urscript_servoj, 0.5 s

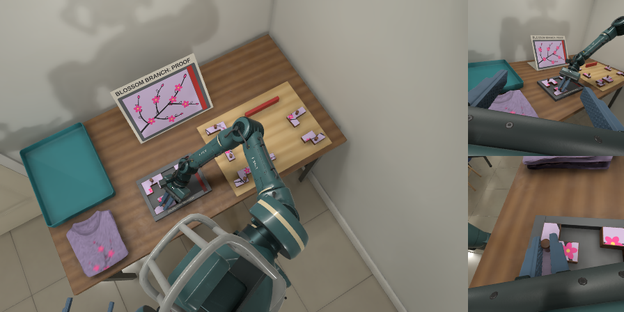R joints 82 28 -129 88 -9 23 -110, 417 -10 40, -8 77 -63, 99 11 0, 12. L joints -32 14 61 131 -59 84 -67, 261 326 287, 67 -74 -8, -74 -66 -11, 110. Torso joints 414. Base. Camera 37 -42 1349, 25 -23 -94, -67 -74 0
servoj([1.4268, 0.4901, -2.2526, 1.5352, -0.1504, 0.4046, -1.9184]) # right
rq_move(226) # right
servoj([-0.5598, 0.2489, 1.0586, 2.2872, -1.0235, 1.4654, -1.1654]) # left
rq_move(0) # left
set_torso([0.414])
set_base([0.000, 0.000, 0.0000])

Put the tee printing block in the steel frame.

servoj([1.4265, 0.4891, -2.2541, 1.5365, -0.1540, 0.3979, -1.9198]) # right
rq_move(191) # right
set_base([0.000, 0.000, -0.0001])
